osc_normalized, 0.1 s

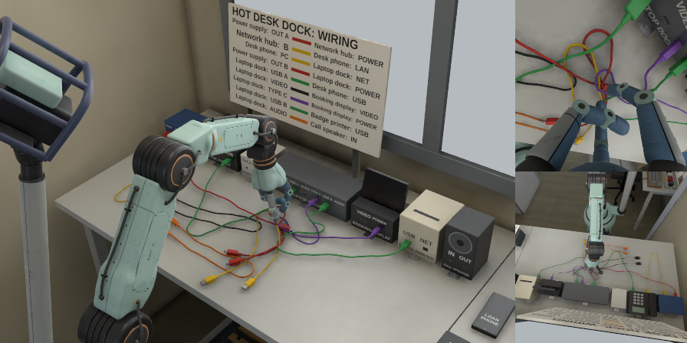R 538 17 57, 3 -14 -99, 16 -98 14, 28, tips 0 29 102, 16 9 146, -16 10 146. Base. Camera -495 -911 1179, 59 56 -58, 65 -75 -7

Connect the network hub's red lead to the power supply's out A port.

[-0.013, 0.040, -0.014, 0.000, 0.000, 0.000, 0.60, 0.000, 0.000, 0.000, 0.000, 0.000, 0.000, 0.000, 0.000, 0.000, 0.000, 0.000, 0.000]
